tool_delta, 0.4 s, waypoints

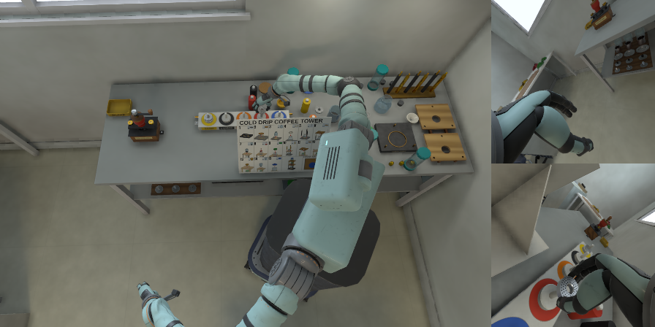R 70 1309 852, 0 100 0, -99 0 -14, 34, tips 13 16 104, 18 62 105, 3 63 105. L -362 1277 25, 0 100 0, 81 0 -59, 51, tips 13 -8 105, 18 -71 106, 4 -71 105. Base. Camera 1419, -1 92 40, 100 1 0

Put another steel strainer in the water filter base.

R501500510500500500485t501510498i500494499m500496499 L500500500500500500501t500500500i500499500m500500500 B500500500
